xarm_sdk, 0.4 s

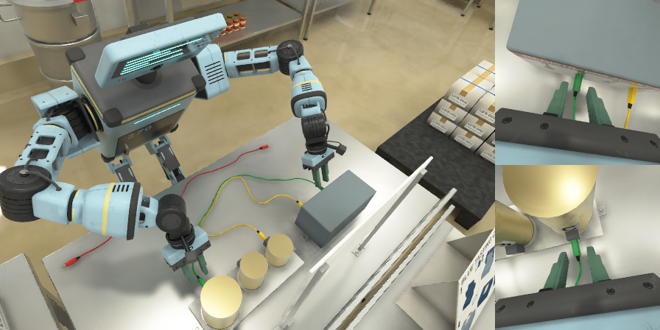R 650 -187 933, 46 0 -89, -2 -100 -1, 32. L 654 333 932, 47 1 -88, 2 -100 0, 32. Base. Camera 927 -358 1767, -44 48 -76, 66 75 9
right.set_servo_cartesian([649.8, -187.1, 933.2, -179.6, -27.4, -1.3])
right.set_gripper_position(244)
left.set_servo_cartesian([654.4, 333.1, 932.1, 179.9, -28.2, 0.9])
left.set_gripper_position(244)
base.move(0.0, 0.0, 0.0)

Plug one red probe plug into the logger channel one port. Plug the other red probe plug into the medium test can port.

right.set_servo_cartesian([600.5, -223.5, 957.7, -179.6, -27.1, -15.6])
left.set_servo_cartesian([607.6, 334.8, 956.7, 179.8, -28.4, 15.4])
base.move(0.1, 0.0, 0.0)
